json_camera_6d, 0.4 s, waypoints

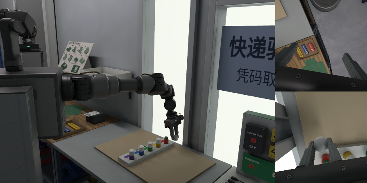R 230 281 1466, 16 98 10, -69 18 -70, 29. L -599 -149 1345, -1 97 25, -98 4 -19, 110. Base. Camera 737, 0 -97 -25
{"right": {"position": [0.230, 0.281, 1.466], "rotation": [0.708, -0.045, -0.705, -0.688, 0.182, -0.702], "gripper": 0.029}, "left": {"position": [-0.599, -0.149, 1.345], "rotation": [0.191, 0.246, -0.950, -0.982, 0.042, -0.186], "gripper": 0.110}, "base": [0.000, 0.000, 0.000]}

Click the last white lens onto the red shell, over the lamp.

{"right": {"position": [0.179, 0.257, 1.512], "rotation": [0.707, -0.045, -0.706, -0.689, 0.180, -0.702], "gripper": 0.019}, "left": {"position": [-0.599, -0.149, 1.345], "rotation": [0.191, 0.246, -0.950, -0.982, 0.043, -0.186], "gripper": 0.110}, "base": [0.000, 0.000, 0.000]}
